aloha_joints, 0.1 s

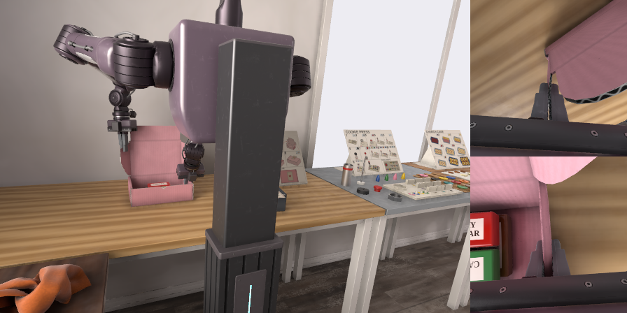R joints 73 12 -113 89 -52 -44 -21, 489 1 838, 49 1 -87, 3 -100 0, 8. L joints 105 34 -123 75 -73 23 -89, 551 258 1001, -11 -3 -99, -61 -79 9, 2. Torso joints 815. Base. Camera -650 269 1261, 89 -39 -23, -38 -92 6
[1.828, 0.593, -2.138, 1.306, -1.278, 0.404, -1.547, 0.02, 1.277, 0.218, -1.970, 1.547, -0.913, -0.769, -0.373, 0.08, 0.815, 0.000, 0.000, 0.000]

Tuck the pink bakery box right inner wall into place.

[1.821, 0.582, -2.141, 1.287, -1.278, 0.419, -1.560, 0.00, 1.250, 0.153, -1.963, 1.457, -0.994, -0.767, -0.359, 0.07, 0.815, 0.000, 0.000, 0.000]
